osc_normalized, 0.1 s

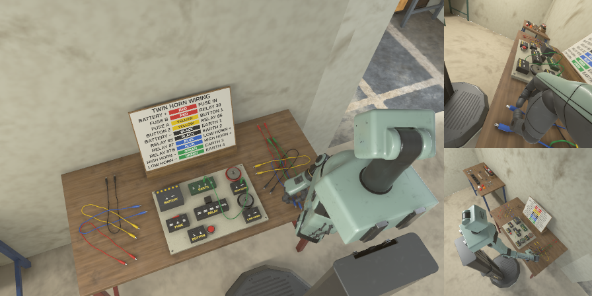R 363 -156 37, -18 -1 -98, 22 97 -5, 0, tips 22 42 129, 25 66 131, 8 53 77, -14 50 69. Base. Camera -202 447 1574, 52 -21 -83, -34 -94 3

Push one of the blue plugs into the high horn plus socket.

[-0.004, 0.003, 0.017, 0.000, 0.000, 0.000, 1.00, 0.000, 0.000, 0.000, 0.000, 0.000, 0.000, 0.000, 0.000, 0.000, 0.000, 0.000, 0.000, 0.000, 0.000, 0.000]
